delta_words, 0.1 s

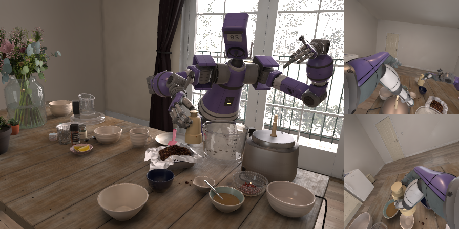R 83 282 919, 61 57 -55, -66 0 -75, 40, tips 15 18 124, 21 72 125, 4 74 126, -12 71 121. L 492 85 1146, -79 59 -16, 13 41 90, 96, tips 15 12 123, 21 -106 124, 4 -106 125, -13 -107 122. Camera 539, 1 28 96, 100 -3 0

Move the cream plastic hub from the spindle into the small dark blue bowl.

R left 45 down 34 near 15 cw 4 close 15t501526493i499485496m500491498r500497499 L right 0
